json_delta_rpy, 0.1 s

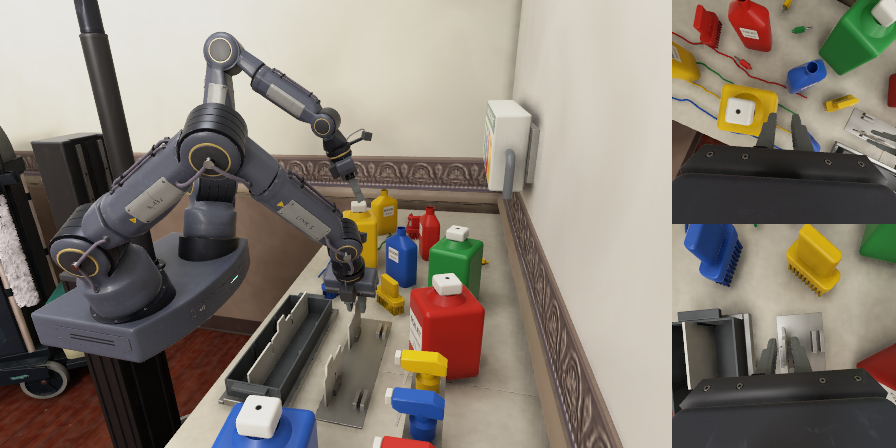R 495 58 72, 0 40 -92, 100 0 0, 20. L 438 343 252, 35 14 -93, 35 -93 -1, 21. Base. Camera 707 -747 593, -28 89 -35, 96 28 -4

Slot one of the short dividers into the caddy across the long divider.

{"right": {"grip": 0.00}}
